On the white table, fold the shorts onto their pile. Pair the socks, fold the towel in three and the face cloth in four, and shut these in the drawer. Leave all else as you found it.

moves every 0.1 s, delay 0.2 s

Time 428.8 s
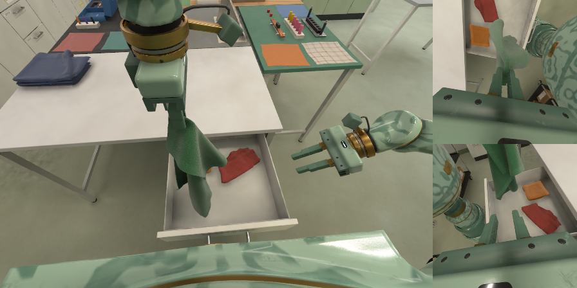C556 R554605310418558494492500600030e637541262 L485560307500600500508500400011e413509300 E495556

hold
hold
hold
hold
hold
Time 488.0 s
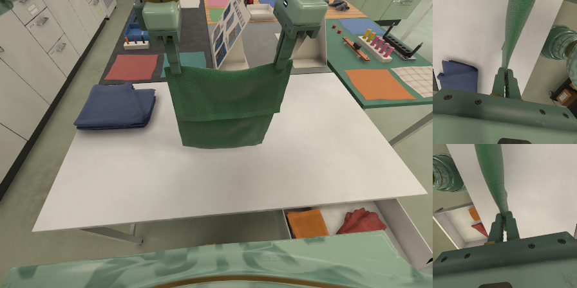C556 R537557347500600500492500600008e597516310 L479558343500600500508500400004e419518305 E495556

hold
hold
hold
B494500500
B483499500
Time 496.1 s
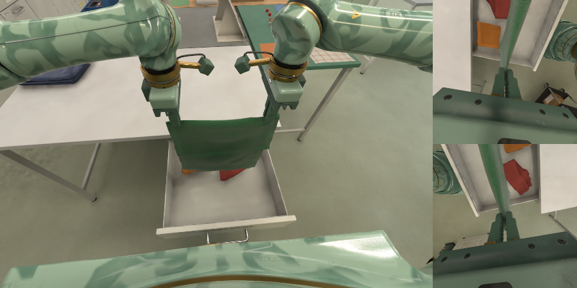C556 R535587332500600500492500600008e603535309 L476587328500600500508500400004e408537303 E495556

R500518495 L500518496
R500518496 L501518496
R500518496 L501518496
R500518497 L500519497
R501517497 L500517497
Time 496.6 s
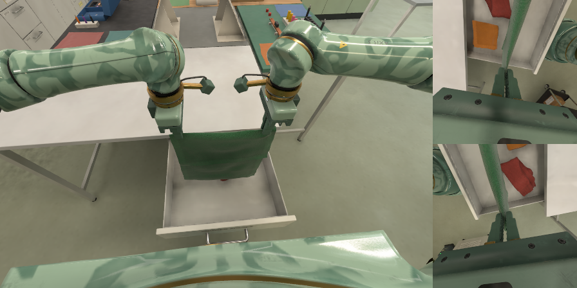C556 R535596330500600500492500600008e604539309 L476596326500600500508500400004e408543302 E495556

R500510498 L500510498
L500503499
R500499500
hold
hold
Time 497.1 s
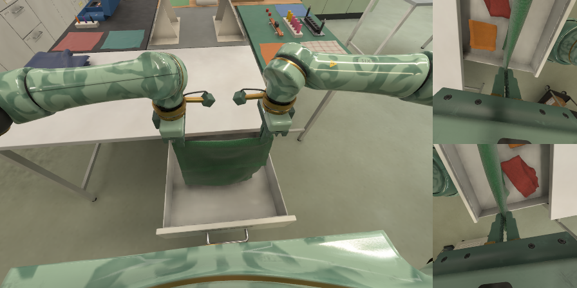C556 R535603329500600500492500600008e604543308 L476603325500600500508500400004e408548302 E495556

hold
hold
R501500499
hold
hold
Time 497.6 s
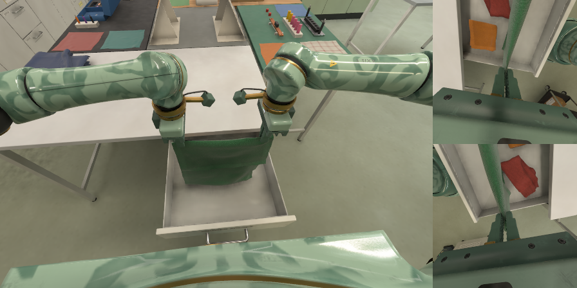C556 R535603330500600500492500600008e604543308 L476603325500600500508500400004e408548302 E495556

R500499500
hold
hold
hold
hold
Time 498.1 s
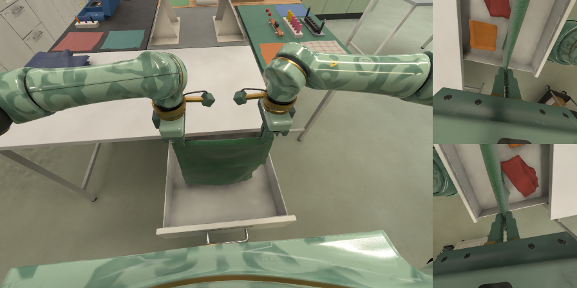C556 R535603330500600500492500600008e604543308 L476603325500600500508500400004e408548302 E495556

hold
hold
hold
hold
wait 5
R500497502 L500499502
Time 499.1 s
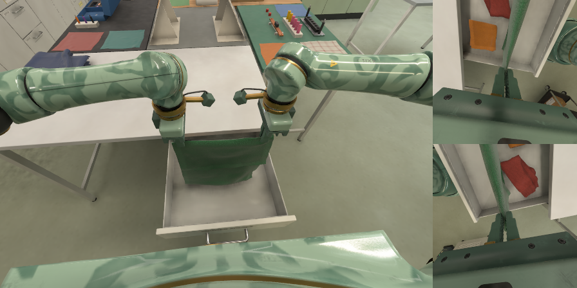C556 R535603330500600500492500600008e604543308 L476603325500600500508500400004e408548302 E495556

R500495504 L500498504
R499494505 L499497505
R499494505 L499497506
R500494505 L499497506
R500494505 L500497505
R500493505 L500497505
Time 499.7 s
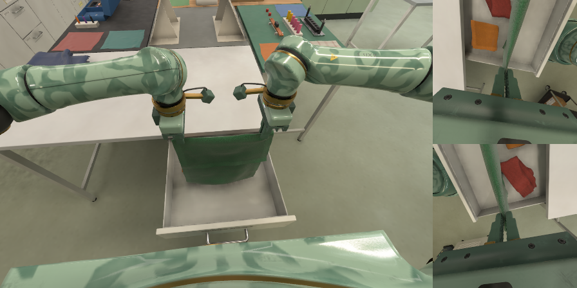C556 R535601332500600500492500600008e603541309 L476602327500600500508500400004e408547302 E495556

R499494505 L499498505
R499496503
hold
L500499499
hold
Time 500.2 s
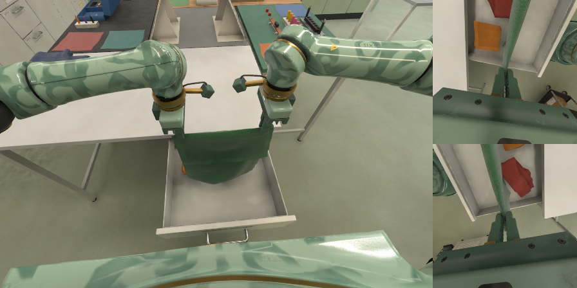C556 R535598335500600500492500600008e603540310 L476601330500600500508500400004e409547302 E495556

hold
hold
hold
hold
hold
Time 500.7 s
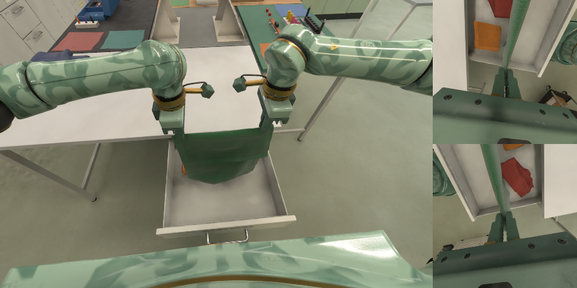C556 R535598335500600500492500600008e603540310 L476601330500600500508500400004e409546302 E495556

hold
hold
hold
hold
hold
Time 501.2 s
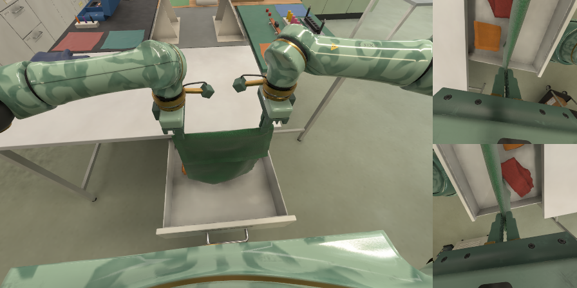C556 R535598335500600500492500600008e603540310 L476601330500600500508500400004e409546302 E495556

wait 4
R501503497 L500503498
R501505495 L500506495
R501506493 L501507493
R500506491 L501506491
R500506489 L501506489
R501505487 L501506487
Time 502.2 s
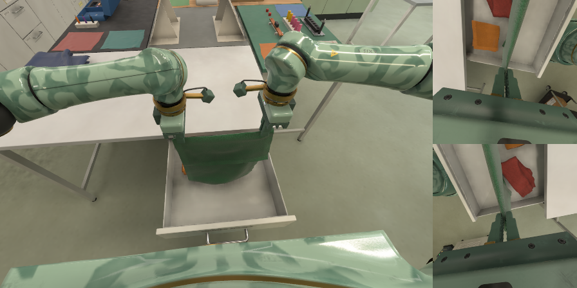C556 R535601332500600500492500600008e604541309 L476604327500600500508500400004e408548302 E495556

R501505485 L501505485
R501505484 L501505483
R501505483 L501505483e497507497
R501506483 L501506484
R501508484 L501507485
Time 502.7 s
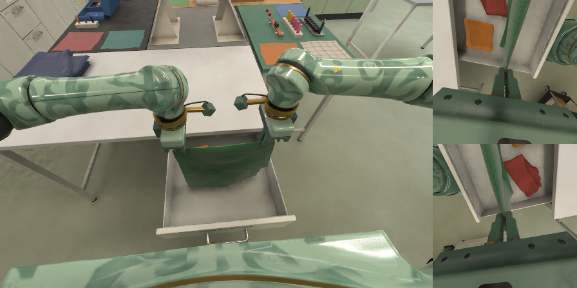C556 R536604325500600500492500600008e605543308 L476607320500600500508500400004e407550301 E495556

R501509485 L501509485
R502510486 L501510485
R502511486 L501511485
R501511486 L501512486
R501511486 L501512487
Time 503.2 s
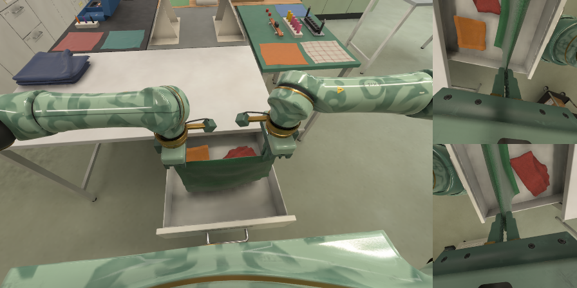C556 R536609317500600500492500600008e607546306 L477612312500600500508500400004e406554300 E495556

R501512486 L501512487
R501512487 L501512487
R501512487 L501512487
R501512488 L501512487
R501512487 L501512488
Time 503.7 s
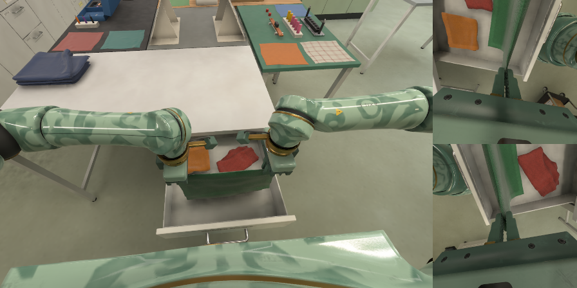C556 R537617309500600500492500600008e608551304 L478620304500600500508500400004e406559298 E495556

R501512488 L501512488
R501513488 L501513488
R501513488 L501513488
R500513488 L501513488
R500513488 L501513489
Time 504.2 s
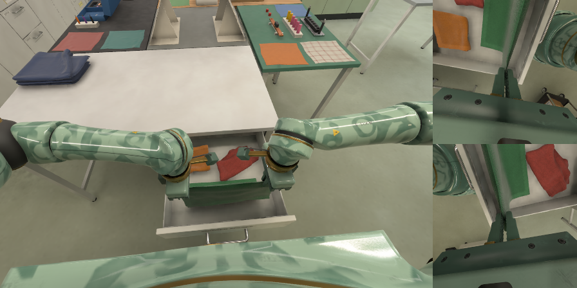C556 R538624303500600500492500600008e609556302 L478627298500600500508500400004e407565296 E495556

R501514488 L501514489
R501514489 L501514489
R501515489 L501514489
R501513490 L500514490e499514492
R500508494 L500509494
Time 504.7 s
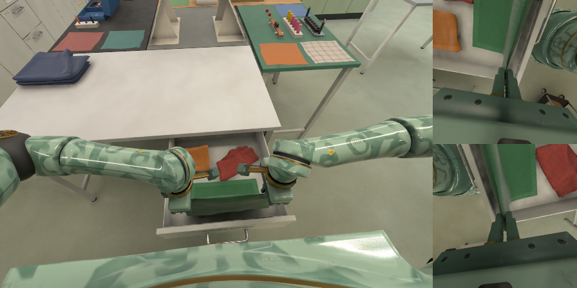C556 R538632297500600500492500600008e608561301 L479635292500600500509500400004e407571294 E495556

R500502498500499500500
hold
hold
hold
hold
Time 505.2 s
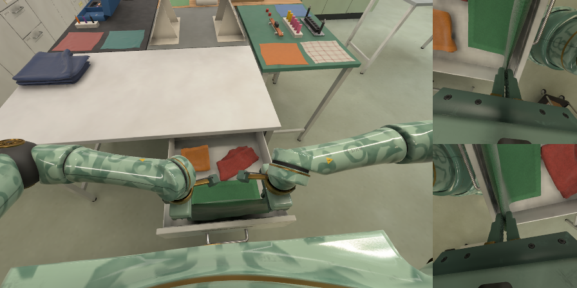C556 R538634295500600500492500600008e608563300 L479637291500600500508500400004e407573292 E495556

hold
hold
hold
hold
hold
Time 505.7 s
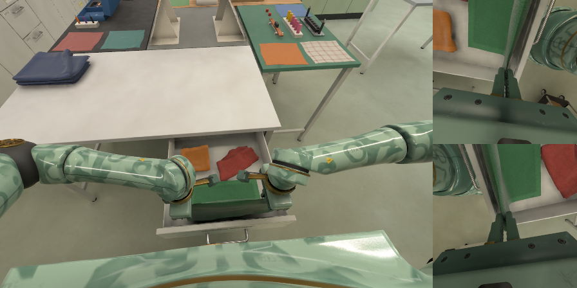C556 R538634295500600500492500600008e608563300 L479637291500600500508500400004e407573292 E495556

hold
hold
hold
hold
hold
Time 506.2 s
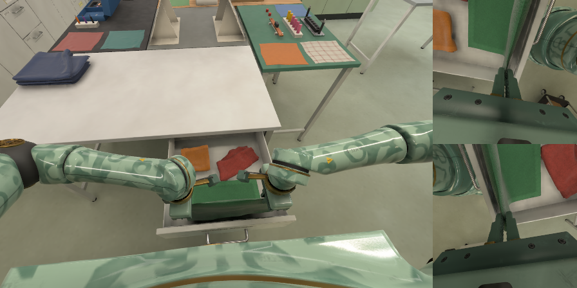C556 R538634295500600500492500600008e608563300 L479637291500600500509500400004e407573292 E495556

R500505497 L500504496
R501509494 L501509494
R501511494 L501511495
R501510497 L501510497
R501510498 L501509498
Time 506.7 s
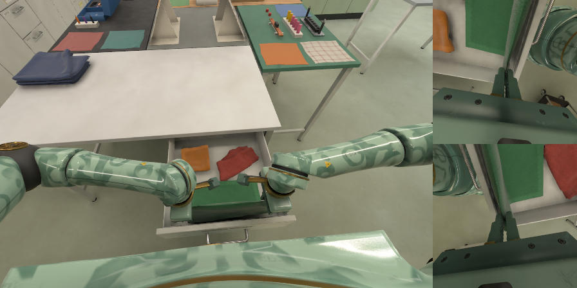C556 R538637294500600500492500600008e608565300 L479641289500600500509500400004e408576291 E495556

R501509500 L500508499
R500509502499500500500 L500508502499501499500
R499508505497500500500 L500508505498501499500
R499507510497500500500 L499507509497500500500
R499507514497500500500 L499506513497500500500
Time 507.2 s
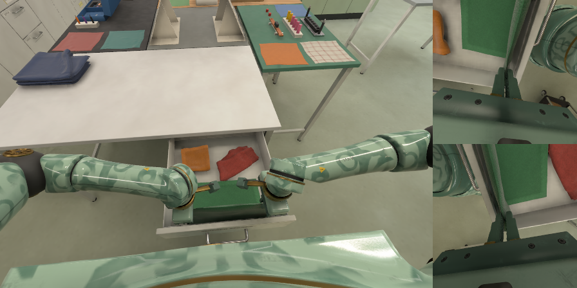C556 R538643295500600498492502600008e607567299 L479646290500600499508498400004e408578290 E495556

R499508516497500500500 L499507515497500500500
R499509516497500500500 L499508515497500500500
R499510516496500500500 L498509515496500499500
R499511516495500500500 L499510515495500499500
R498513517495500500500 L499511515495500500500
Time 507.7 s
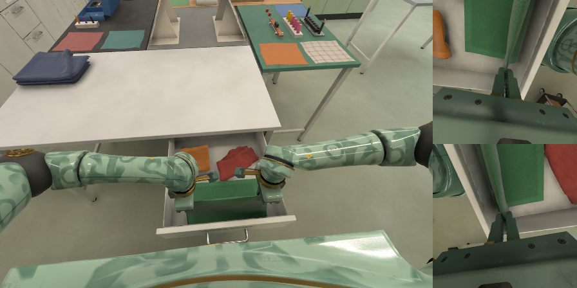C556 R538647302501600492492508599008e606567300 L479649297500600493508493401004e409578290 E495556

R499514517495500499500 L499512516495500500500
R499515516496500499500 L498513516495500499500
R499515516496500500500 L498513515495500499500
R499515515495500500500 L498514514495500500500
R499515515495500500500 L499514514495500500500
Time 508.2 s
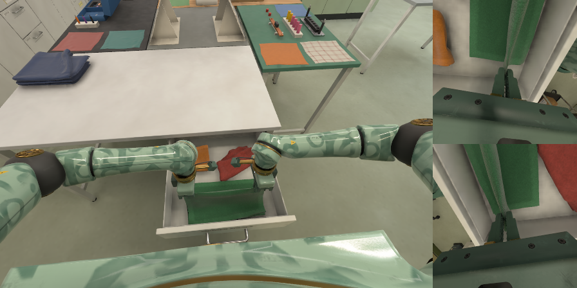C556 R537655311502599483492517598008e600570302 L478656306502598483508483402004e412580290 E495556

R499516514495500499500 L499514513495500500500
R499516513495500499500 L499514512495500499500
R499516512495500500500 L499515512495500499500
R500515511496500500500 L499515511495500500500
R500509507 L500509506
